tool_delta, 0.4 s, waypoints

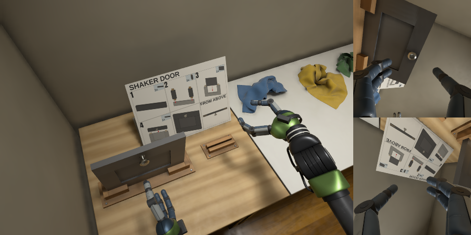R 242 582 433, -69 35 64, -55 32 -77, 60, tips 0 -39 146, 12 38 146, -12 38 147. L -56 631 192, -38 9 92, -29 -96 -2, 85, tips 0 52 145, 12 -50 147, -12 -50 146. Camera 858, 1 82 58, 100 -1 0

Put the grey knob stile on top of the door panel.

done
